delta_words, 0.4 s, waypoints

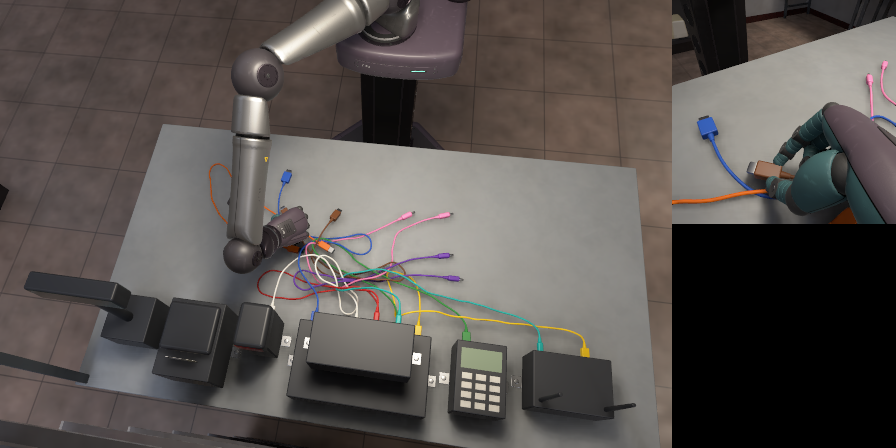R -189 1119 514, -17 86 49, 91 -5 40, 4, tips 15 31 124, 17 56 125, 7 44 66, -10 40 59, -22 40 54. Base. Camera 1950, -6 91 40, 100 7 0

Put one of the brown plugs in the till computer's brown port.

R up 29 cw 1 close 4t503523492i503477490m500500497r500501497l500501498 B500500500
